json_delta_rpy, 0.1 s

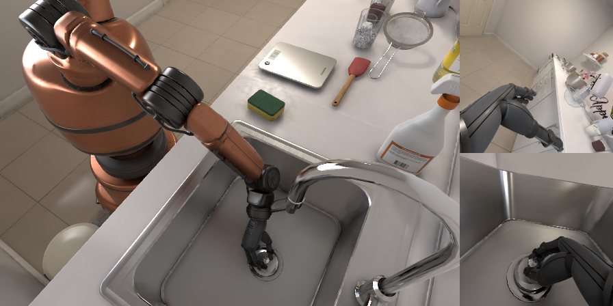R 390 -665 753, 31 -55 -77, -87 -50 0, 13, tips 14 27 104, 20 54 105, 5 52 103, -8 36 48. L 474 365 1104, 92 -38 -12, -33 -89 33, 81, tips 13 10 103, 18 -89 104, 3 -89 105, -11 -90 102. Camera 265 -844 1506, 12 58 -81, 97 -23 -2

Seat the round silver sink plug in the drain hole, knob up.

{"right": {"position": {"x": 0.1, "y": 0.7, "z": -0.3}, "grip": 0.00}}
